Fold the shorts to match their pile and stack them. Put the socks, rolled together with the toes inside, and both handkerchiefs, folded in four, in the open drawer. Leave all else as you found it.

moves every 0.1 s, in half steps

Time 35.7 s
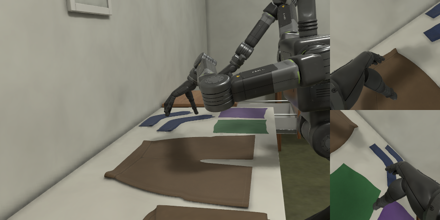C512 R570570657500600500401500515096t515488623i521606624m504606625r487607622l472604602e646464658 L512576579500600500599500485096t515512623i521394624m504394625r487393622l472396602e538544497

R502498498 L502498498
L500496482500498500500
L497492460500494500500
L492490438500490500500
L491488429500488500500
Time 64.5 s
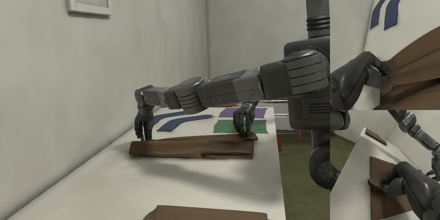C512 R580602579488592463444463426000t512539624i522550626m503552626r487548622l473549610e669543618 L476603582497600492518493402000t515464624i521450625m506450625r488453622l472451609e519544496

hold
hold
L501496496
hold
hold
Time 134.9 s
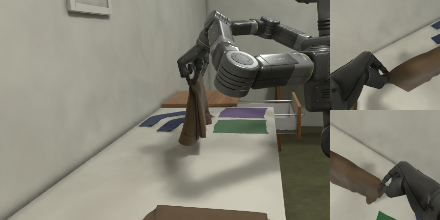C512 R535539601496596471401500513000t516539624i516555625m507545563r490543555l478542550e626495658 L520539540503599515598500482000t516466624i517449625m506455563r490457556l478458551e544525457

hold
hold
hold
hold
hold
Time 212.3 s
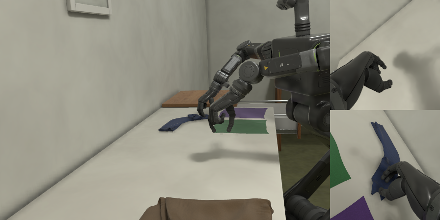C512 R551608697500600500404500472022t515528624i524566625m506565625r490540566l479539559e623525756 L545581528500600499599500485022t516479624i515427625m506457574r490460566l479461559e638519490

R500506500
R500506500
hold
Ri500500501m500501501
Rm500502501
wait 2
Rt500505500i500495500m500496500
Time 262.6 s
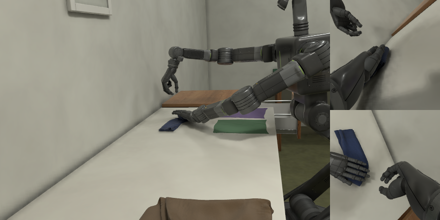C512 R507574709533594509410535474014t515532624i523561625m506562626r490540566l479539560e587531732 L519619683467583545534555424030t555396574i526356597m504346602r482355597l460377585e579567579

L500482496
L500482496
L502482498500502500500
L502484498
L500484498
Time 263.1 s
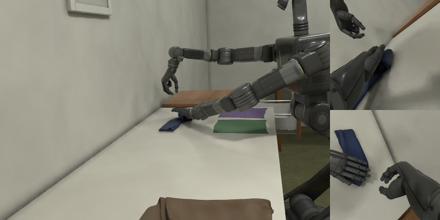C512 R507574709533594509410535474014t515532624i523561625m506562626r490540566l479539560e587531732 L519616682467583545534555423030t555396574i526356597m504347602r482355597l460377585e577564577

L500486496
hold
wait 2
Rt500499501i500502501
Rt499490502i501513503m500507501r500499505l500499501
Rt499474503i500527503m500522503r500501524l501497513
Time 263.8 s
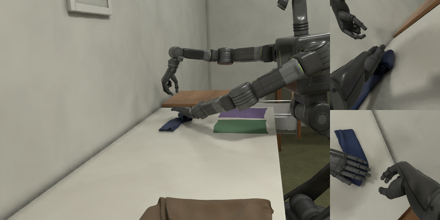C512 R507574709533594509410535474019t515530625i524565627m506563626r490540567l479539560e587531732 L518614682467583545534555423030t555396574i526356597m504347602r482355597l460377585e577563577

Rt500464500i499538499m499530503r497527550l499509538
Rt501465496i497529497m498531500r497560550l494542547
Ri497519496m498525497r497560531l491563530
Rr500543506l494553508
Rm499508498r501518498l499527495
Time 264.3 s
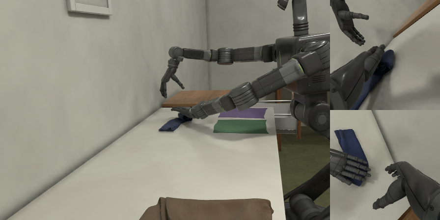C512 R507574709533594509410535474096t515488623i521605624m504605626r487601623l472596606e587531732 L518614682467583545534555423030t555396574i526356597m504347602r482355597l460377585e577563577

Rr501508498l501509496
Rl500506497
hold
R507496493500500502500t500511502i500490502m500495500r500494500l500498501 L507494491500498500500
R518498486499500508500t500517502i500484502m500489500r500488500l500492504 L516488480498496500500
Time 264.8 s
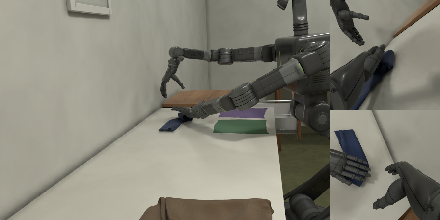C512 R508574709532594509410534474094t515493624i521601625m504604625r488603621l472602604e587531733 L519614681467583545534555424030t555396574i526356597m504347602r482355597l460377585e577563576

R528498478498500512500t500517501i500485501m500489500r500487500 L524484467498492498500
R533500476496500515500t500512500i500490500m500489500r500488500l500494503 L529482460498490498500
R533502474494500515500t500504500i500492500m500488500r500488500l501494503 L533482458498490498500
R533506474494500517500t499505500i500497500m500489500r500495500l501490503 L535482455498490500500
R529508472494500519500i500497500m500495500r500495500 L539484453498490498500
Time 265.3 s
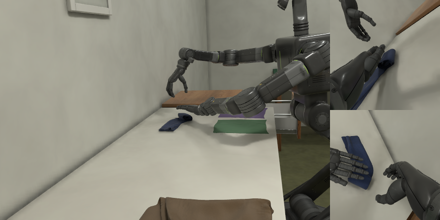C512 R515576702518598505406519472062t515508625i521585626m504585626r488586621l473589609e596534742 L527610671464584540542553426030t555396574i526356597m504347602r482355597l460377585e579566562

R527510473494500519500t500503500i500501500m500500499 L541488453498488498500
R523512473494500519500t501512499i500495499m500498499 L544490450498488498500e518512451
R517516476494502519500t500499500i500501500m500499500 L546494452498488498500
R515522478494502519500t500508499i500496499m500496500 L548496452498488498500
R513526478494500519500t500495500i500501500m500499500 L551498455498488498500
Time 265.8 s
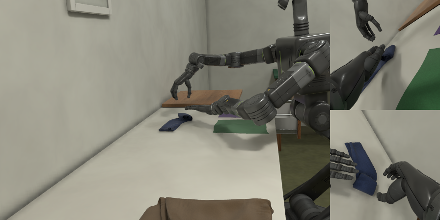C512 R519581696501600500404501473052t515515624i521583625m504583625r488584621l473586610e605538749 L539608658461586534551550430030t555396574i526356597m504347602r482355597l460377585e585571548

R511528478494500519500 L549498458498490498500
R510532481496500517500m500501500 L549498460498490498500
R510534483496500517500t500497500 L545498460498490498500
R508534483496500515500 L544498464498490498500e519508473
R504532487496500513500 L542498469498492498500
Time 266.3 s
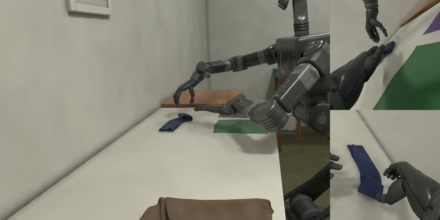C512 R521590691486599496405486473058t515511624i521583625m504583625r488584621l473586610e610544751 L551608648460587529558549434030t555396574i526356597m504347602r482355597l460377585e592575539

R503530490498500512500 L539498473498492498500
R503522492497500510500 L528498480
hold
L504498498
hold
R502498498
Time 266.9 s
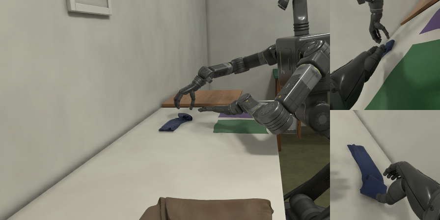C512 R521594690481598494406480473058t515510624i521583625m504583625r488584621l473586610e612547751 L555608645460587527560548435030t555396574i526356597m504347602r482355597l460377585e595577537

R501502496t500495500i500505500m500505500r500505500l500502500
R498508496502500498500t500494500i500506500m500506500r500506500l500503500
R496516497501498496500
R496520497501498496500l500503499e489500493
R498524496501500496500
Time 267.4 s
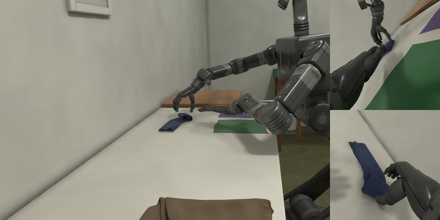C512 R520598690483598495405483472069t515505624i521589625m504589625r488590621l473589609e611548750 L555608645460587527560547435030t555396574i526356597m504347602r482355597l460377585e595577537

R500522496502500498500
R502524498502500498500
R502524500
R502522498500500498500
R502518498
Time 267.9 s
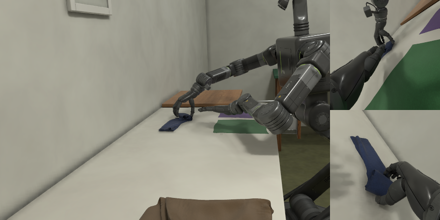C512 R519605690486599496405485472069t515505624i521589625m504589625r488590621l473589609e610550749 L555608645460587527560548435030t555396574i526356597m504347602r482355597l460377585e595577537

R500512498
R502506498502500500500
hold
R502496498
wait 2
Rt500504500i500497500m500497500r500497500l500499500
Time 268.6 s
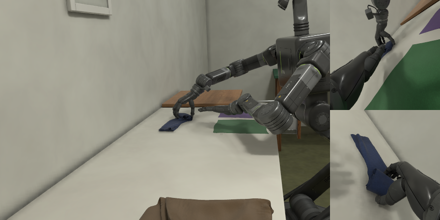C512 R519606690486599496405486472069t515505624i521589625m504589625r488590621l473589609e609551748 L555608645460587527560548435030t555396574i526356597m504347602r482355597l460377585e595577537

Rt500510500i500492500m500491500r500491500l500493500
Rt500513500i500488500m500488500r500488500l500490500
Rt500512500i500488500m500488500r500488500
Rt500511500i500488500m500488500r500488500l499492499
Rt500509500i500488500m500489500r500488500l499490500
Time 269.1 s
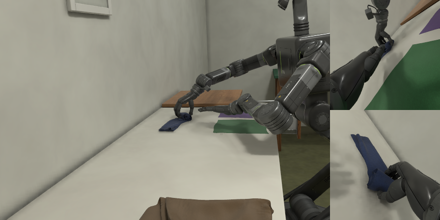C512 R519606690486599496405485472037t515520624i521573625m504573625r488573622l473576609e609551748 L555608645460587527560548435030t555396574i526356597m504347602r482355597l460377585e595577537

Rt500509500i500488500m500489500r500488500l500489500
Rt500509500i500495500m500493500r500495500l500490500
Rt500508500i500494500m500495500r500495500l500495500
Rt500503500m500496500r500497500l500496500
Rt500499500i500499500m501500500r500496500l500497500
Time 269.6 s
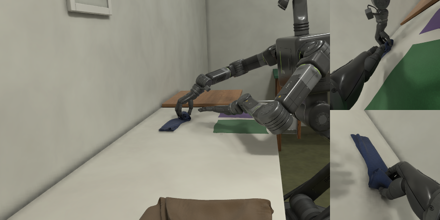C512 R519606690486599496405486472017t515530625i521562626m504562625r488563622l472565609e609551748 L555608645460587527560548435030t555396574i526356597m504347602r482355597l460377585e595577537

Rt500506499i500496499m500498500r500493500l500494500
Rt501512497i500494498m500497499
Rt501515496i500492498m500495499
Ri500493498r500498500l501498500
Rt501507498i500495499r500498500l500498500
Rt501505498i500496499
Rt500503499i500497499l500498500
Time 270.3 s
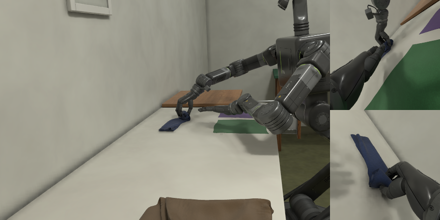C512 R519606690486599496405485472009t515535623i521559625m504559625r488556622l472557609e609551748 L555608645460587527560548435030t555396574i526356597m504347602r482355597l460377585e595577537

Rt500502500i500498500m500499500r500499500
Rt500501500i499499500r500499500
Rt500501500
Rr500498500l500499500
R502498498t500501500i500499500
hold
R502500498t500501500
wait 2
R502500500
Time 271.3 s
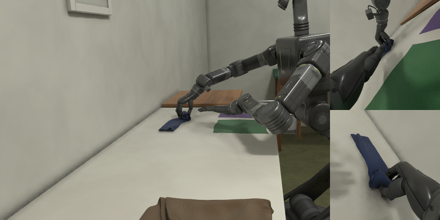C512 R519607690486599496405485472012t515532624i521559626m504559625r488554622l472556609e609551748 L555608645460587527560548435030t555396574i526356597m504347602r482355597l460377585e595577537

hold
hold
R502498498
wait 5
R498492496501496494500
R493484493504492487500
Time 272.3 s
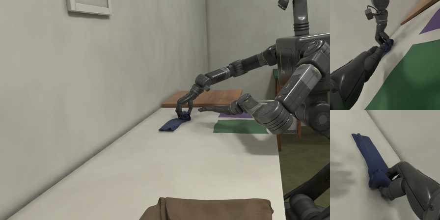C512 R519607690488599496405487471012t515532624i521559626m504559625r488554622l472556609e609551748 L555608645460587527560548435030t555396574i526356597m504347602r482355597l460377585e595577537

R489478491506490485500
R489478489506490483500
R489480489506488481500
R488482487508484481500
R488486487510480483500
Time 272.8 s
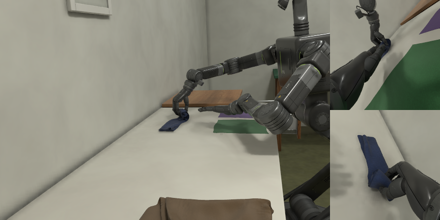C512 R516602687505600503409506459012t515532624i521559626m504559625r488554622l472556609e600546743 L555608645460587527560548435030t555396574i526356597m504347602r482355597l460377585e595577537

R488488487510478485500
R486490488510478485500
R488492487510478485500
R490494487510478485500
R490494487510478487500
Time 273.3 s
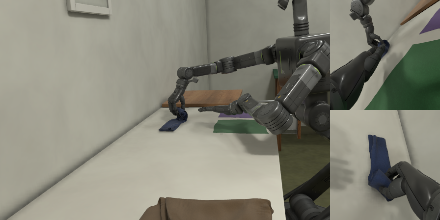C512 R513601685518597514421523443012t515532624i521559626m504559625r488554622l472556609e590544734 L555608645460587527560548435030t555396574i526356597m504347602r482355597l460377585e595577537

R491494489509480489500
R491496491509482489500
R493498493509484489500
R495496493507486491500
R497496494
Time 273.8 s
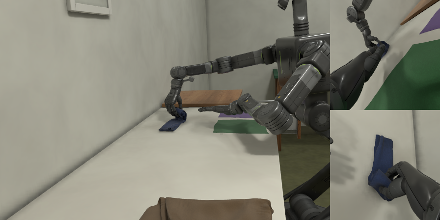C512 R511600683524594523432533434012t515532624i521559626m504559625r488554622l472556609e583542724 L555608645460587527560548435030t555396574i526356597m504347602r482355597l460377585e595577537

Re495494495
R502498500500500500500
hold
hold
hold
R499496494504494498500
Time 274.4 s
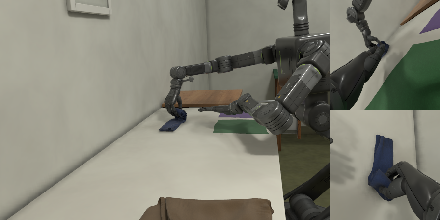C512 R511600683524594524433534434012t515532624i521559626m504559625r488554622l472556609e583542724 L555608645460587527560548435030t555396574i526356597m504347602r482355597l460377585e595577537

R497496492505488495500
R495496489507486495500
R495498489509484493500
R494498485511480493500
R492498483511480493500
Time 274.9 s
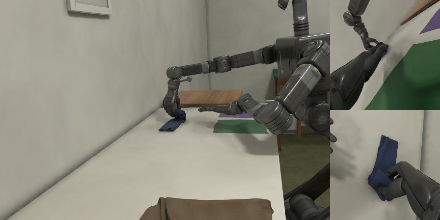C512 R509600681525591534445542428012t515532624i521559626m504559625r488554622l472556609e578541715 L555608645460587527560548435030t555396574i526356597m504347602r482355597l460377585e595577537

R492496483513480492500
R494498483513478492500
R494500481511478493500
R494500481509480495500
R494504481510482497500
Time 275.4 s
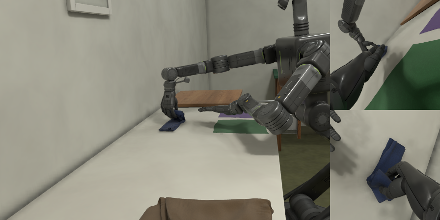C512 R507600677524585546461552424012t515532624i521559626m504559625r488554622l472556609e573539701 L555608645460587527560548435030t555396574i526356597m504347602r482355597l460377585e595577537

R496508482508482497500
R498508484508484497500
R498506486506488497500
R499502490504492500500
hold
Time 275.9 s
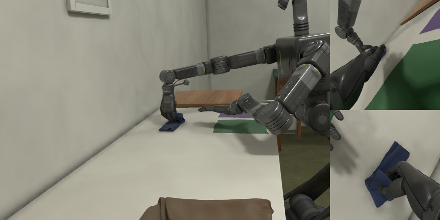C512 R505602673519581555473559424012t515532624i521559626m504559625r488554622l472556609e572539691 L555608645460587527560548435030t555396574i526356597m504346602r482355597l460377585e595577537

hold
hold
hold
hold
R502500502
hold
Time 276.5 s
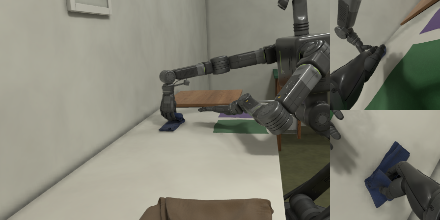C512 R505603674519581555473559424012t515532624i521559626m504559625r488554622l472556609e572539691 L555608645460587527560548435030t555396574i526356597m504347602r482355597l460377585e595577537

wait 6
Rt500501500
Rt500497500i500504500m500504501r500506500l499506501
Rt500491500i500511500m500511501r500511500l500513501
Rt499488500i500514500m500514500r500521500l500515500
Ri500511500m500511500r500516500l501514499
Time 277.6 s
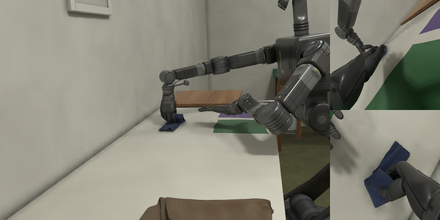C512 R505603674519581555473559424028t515525625i521568626m504568626r488564622l472567610e572539691 L555608645460587527560548435030t555396574i526356597m504347602r482355597l460377585e595577537

Rt500494500l501510499
hold
hold
Rl500501500
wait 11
R502496500496500500500t500498500i500503500m500503500r500503500l500503500
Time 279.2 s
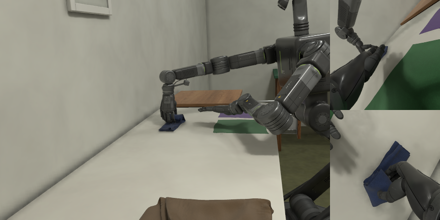C512 R505603673519581555473558423040t515519625i521574626m504574626r488574622l473577609e572539691 L555608645460587527560548435030t555396574i526356597m504347602r482355597l460377585e595577537

R502496498492500501500t500492500i500508500m500509500r500508500l500506500
R501496496490500503500t500487500i500513500m500514500r500513500l500513499
R501494496488500503500t500487500i500512500m500512500r500513500l500511499
R502494498488500503500
R502494498488502503500
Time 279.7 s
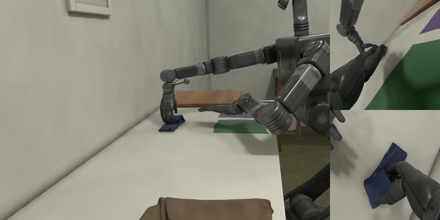C512 R505602672517587547472550418068t515505625i521588626m504588626r488590622l472590608e572540696 L555608645460587527560548435030t555396574i526356597m504347602r482355597l460377585e595577537

R503492496487502506500l500501500
R502490498487500506500i500501500
R502488500486500504500l500501500
R502484498486502504500
R502480500485502506500e508496531
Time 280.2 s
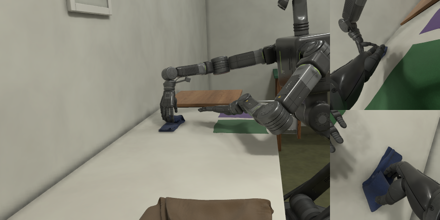C512 R505600671514592536469538413070t515504625i521589626m504589626r488590622l472592608e574541703 L555608645460587527560548435030t555396574i526356597m504347602r482355597l460377585e595577537

R502478500485502506500e508494533
R502476502485502506500
R504474500485504506500
R502474502485504506500
R504476501487502506500
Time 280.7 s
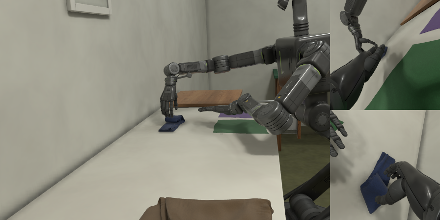C512 R505594671509597522465524410070t515504625i521589626m504589626r488590622l472592608e577540712 L555608645460587527560548435030t555396574i526356597m504347602r482355597l460377585e595577537

R505476505487504506500
R505476509487504506500
R507478511487504506500
R510480513487504506500
R510480515487504506500
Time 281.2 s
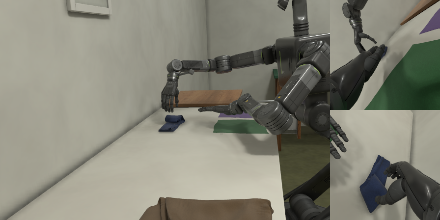C512 R506589673505599511461512409070t515504625i521589626m504589626r488590622l472592608e581541721 L555608645460587527560548435030t555396574i526356597m504347602r482355597l460377585e595577537

R510480515489504505500
R510480515490502503500
R510482515490502503500
R510484515490504503500
R510486513492504503500
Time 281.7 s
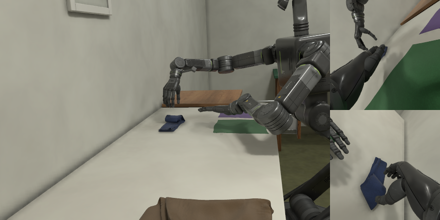C512 R508585677501600501458501409070t515504625i521589626m504589626r488590622l472592608e586543728 L555608645460587527560548435030t555396574i526356597m504347602r482355597l460377585e595577537

R507490507
hold
hold
hold
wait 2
R504498501
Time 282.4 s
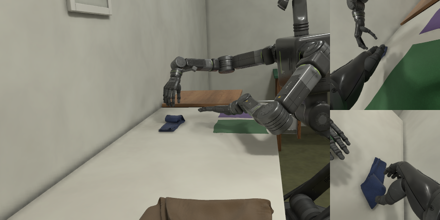C512 R508584678501600500457500410070t515504625i521589626m504589626r488590622l472592608e587543729 L555608645460587527560548435030t555396574i526356597m504347602r482355597l460377585e595577537

R505498505 B501502501
R505498509 B501504501
R505496509 B502505501
R508496513 B502506502
R510498519 B503508503
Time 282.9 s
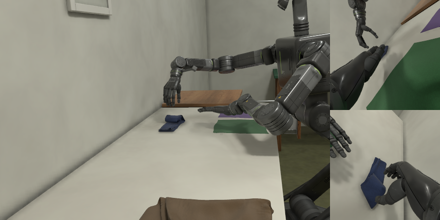C512 R508584678501600500458500409070t515504625i521589626m504589626r488590622l472592608e587543729 L554608643459587527560548436030t555396574i526356597m504347602r482355597l460377585e595577534

R511500523500502500500 B503510503
R513498525 B504510503
R513496527 B504511503
R514496533500502500500 B504512504
R514498533 B505514504
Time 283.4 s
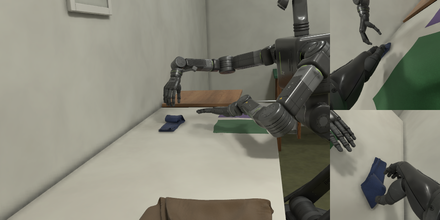C512 R508584678501600499458500409070t515504625i521589626m504589626r488590622l472592608e588543727 L552608636459587526561547436030t555396574i526356597m504347602r482355597l460377585e594577528

R516496534e523494523 B505514504
R515498536500502500500e521492524 B505515504
R515496538 B505515504
R519498540500502500500 B506516505
R519496538500502500500 B506516505
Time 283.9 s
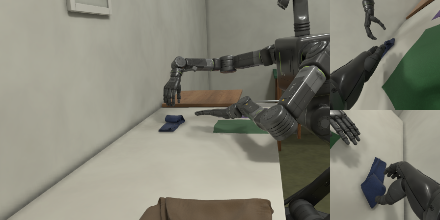C512 R508584678500600499458499409070t515504625i521589626m504589626r488590622l472592608e589542725 L549608626459587526562548437030t555396574i526356597m504347602r482355597l460377585e593577519

R517498540 B506516505
R517498540500502500500 B506516505
R517498542 B506516505
R517496538500502500500 B505516504
R517496538 B505515504
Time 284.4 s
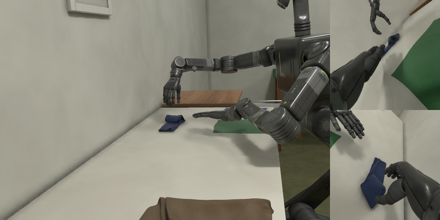C512 R508584678500600499458499409070t515504625i521589626m504589626r488590622l472592608e590542720 L546608617458587525563548438030t555396574i526356597m504347602r482355597l460377585e591577509

R519498536502502500500 B505515504
R516498534 B505514505
R514498533500502500500 B505513504
R514496531 B505512504
R514498529500502500500 B504512503
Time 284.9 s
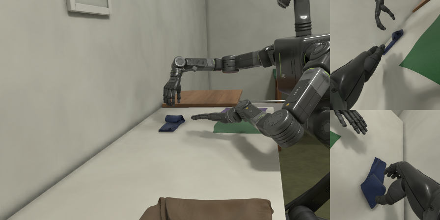C512 R508584678500600499458499409070t515504625i521589626m504589626r488590622l472592608e591542716 L544608607458587524564548439030t555396574i526356597m504347602r482355597l460377585e590577501

R511498525 B503511503
R511496521 B503509503
R510496519 B503508503
R508498517500502500500 B503506502
R505498511 B502505501
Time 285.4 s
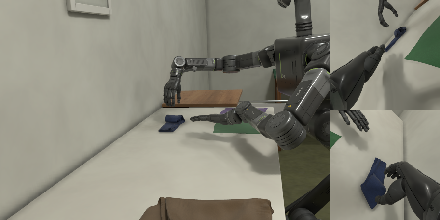C512 R508584678500600499458500409070t515504625i521589626m504589626r488590622l472592608e591541713 L542608601458587524564548440030t555396574i526356597m504347602r482355597l460377585e590577496

R505496507 B501504501
hold
R504496500
hold
hold
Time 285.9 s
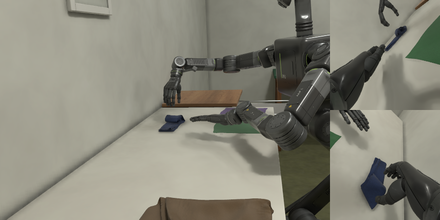C512 R508584678500600499457499410070t515504625i521589626m504589626r488590622l472592608e591541712 L542608600458587524564548440030t555396574i526356597m504347602r482355597l460377585e590577495

hold
hold
R502502498498504502500t500496500i500504500m500505500r500504500l500503499
R500506500498506502500t500490500i500510500m500510500r500510500l500508497
R500510502496508502500t500487499i500512499m500514499r500513500l500510495
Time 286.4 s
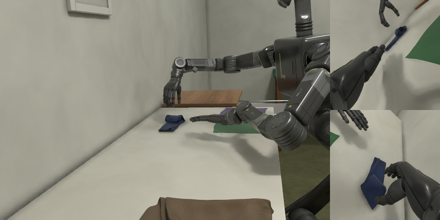C512 R508585678500600498455498411078t515500625i521593626m504593626r487594622l472594607e592542713 L542608600458587524565548440030t555396574i526356597m504347602r482355597l460377585e590577495

R500512500496510502500
R500514500496512502500i500505499
R500516500495512505500
R500516500495512505500l499504498
R500516500495514505500
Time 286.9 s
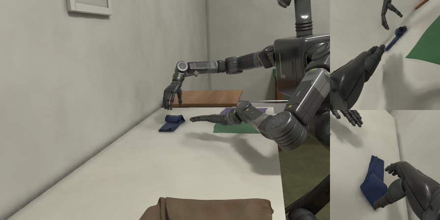C512 R507590678497600494447493416096t515491624i521603625m504603625r487604622l473599605e595543714 L542608600458587524565548440030t555396574i526356597m504347602r482355597l460377585e590577495

R498514500497512504500
R500514500497510504500
R500512498496510502500
R500508500496508502500
R500504500
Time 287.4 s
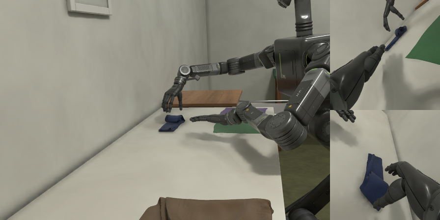C512 R507594679493599491439488422096t515490624i521603625m504604625r487604622l472601604e598545716 L542608600458587524565548440030t555396574i526356597m504346602r482355597l460377585e590577495

hold
R502496498500502500500
hold
hold
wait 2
R501496496
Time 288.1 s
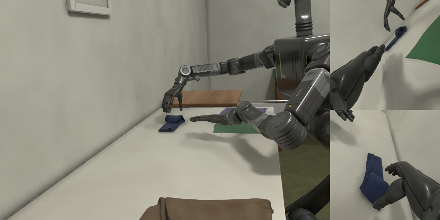C512 R507594679493599491438488422096t515490624i521603625m504604625r487604622l472601604e599545716 L542608600458587524565548440030t555396574i526356597m504347602r482355597l460377585e590577495

hold
hold
hold
R502504498
R502510498
R502514498498500502500
